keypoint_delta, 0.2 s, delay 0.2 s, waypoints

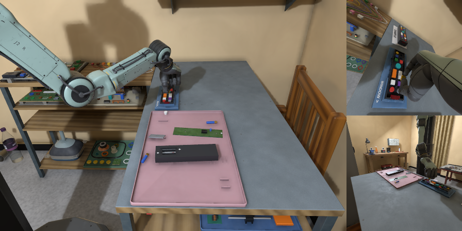R -35 499 1034, 0 100 0, 36 0 93, 1, tips 22 41 129, 24 70 131, 8 52 83, -14 50 74. Camera 1359, -2 52 85, 100 3 0

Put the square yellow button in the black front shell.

R505500547504500508497500501t500503499i500498499m500500500r500500501
